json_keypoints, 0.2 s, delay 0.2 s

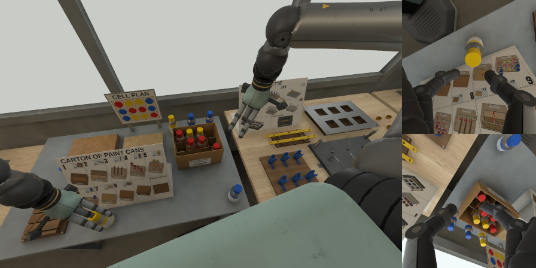R 444 -337 375, 0 0 -100, -50 87 0, 37, tips 0 -28 145, 23 102 129, 0 26 147, -23 100 132. L 370 331 198, -6 -7 -100, 63 78 -9, 37, tips 0 33 144, 23 -100 131, 0 -22 144, -23 -100 131. Base. Camera 126 -25 803, 57 -21 -79, -34 -94 0
{"right": {"points": [444.2, -337.6, 495.4, 458.1, -362.0, 375.4, 429.7, -312.8, 375.5], "thumb": [0.0, -28.4, 145.1], "index": [23.0, 102.3, 129.2], "middle": [0.0, 26.1, 146.5], "ring": [-23.0, 99.9, 131.6]}, "left": {"points": [377.7, 339.5, 317.6, 388.3, 353.7, 195.5, 352.5, 309.3, 200.7], "thumb": [0.0, 33.4, 144.4], "index": [23.0, -100.4, 131.2], "middle": [0.0, -21.7, 144.5], "ring": [-23.0, -100.4, 131.2]}, "base": [0.0, 0.0, 0.000]}

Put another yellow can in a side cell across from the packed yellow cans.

{"right": {"points": [443.1, -337.9, 495.7, 457.3, -362.3, 375.7, 428.9, -313.2, 375.8], "thumb": [0.0, -28.1, 145.1], "index": [23.0, 102.7, 128.7], "middle": [0.0, 26.5, 146.4], "ring": [-23.0, 103.3, 128.2]}, "left": {"points": [376.5, 341.6, 304.5, 389.0, 358.0, 182.2, 349.7, 309.2, 187.8], "thumb": [0.0, 31.5, 145.5], "index": [23.0, -103.5, 127.9], "middle": [0.0, -29.1, 146.8], "ring": [-23.0, -103.5, 127.9]}, "base": [0.0, -0.1, -0.001]}
